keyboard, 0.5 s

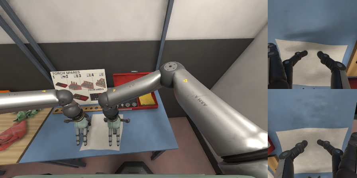R -117 624 244, 0 100 -1, 1 -1 -100, 26, tips 0 -23 145, 23 102 129, 0 21 147, -23 102 130. L -313 626 245, -1 100 0, -1 0 100, 26, tips 0 23 145, 23 -100 132, 0 -21 147, -23 -102 129. Base. Head 0 45. Camera 670, 0 71 70, 100 0 0

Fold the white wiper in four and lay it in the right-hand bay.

R> d7 f20 w1 e1 L> d3 f19 s1 e1
